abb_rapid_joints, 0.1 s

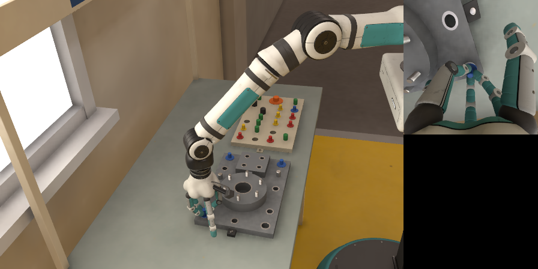R joints -25 75 58 -1 46 17, 675 277 40, 2 -1 -100, 99 16 1, 6, tips 0 -12 145, 90 -29 145, 6 8 146, -7 9 147, -91 -30 145. Torso joints 875. Base. Camera 439 1168 942, 20 -80 -56, -98 -19 -8
MoveAbsJ [-24.5,75.5,57.9,-1.4,46.2,16.5], vmax, fine, tool0;
g_MoveTo 6.0;
Set_thumb [0.0,-11.5,145.5];
Set_index [90.4,-29.2,144.6];
Set_middle [5.7,8.4,145.8];
Set_ring [-6.9,9.1,146.7];
Set_little [-91.1,-29.6,144.7];
Set_torso [874.7];
Set_base [0.0,0.0,0.0];

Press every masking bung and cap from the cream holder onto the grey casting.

MoveAbsJ [-24.5,77.3,56.9,-1.5,45.6,16.5], vmax, fine, tool0;
g_MoveTo 0.0;
Set_thumb [0.0,8.3,132.4];
Set_index [89.6,-29.2,145.1];
Set_middle [-4.3,-6.6,133.9];
Set_ring [6.0,-7.8,133.8];
Set_little [-90.9,-29.7,144.8];
Set_torso [873.7];
